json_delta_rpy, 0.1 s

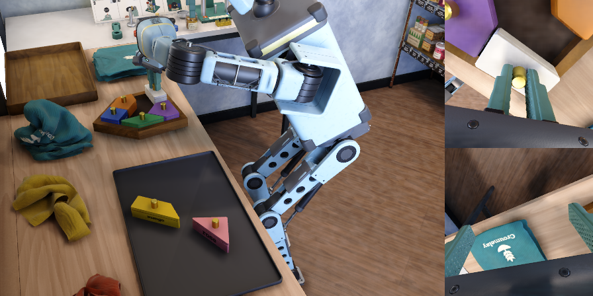R 324 -286 261, 0 0 -100, 0 100 0, 110. L 478 -54 85, -1 0 -100, 66 -75 0, 16. Base. Camera 495 1389 909, -14 -78 -61, -99 17 1

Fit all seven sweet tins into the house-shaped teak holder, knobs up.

{"left": {"position": {"x": -0.5, "y": 0.1, "z": -2.2}, "grip": 0.11}}
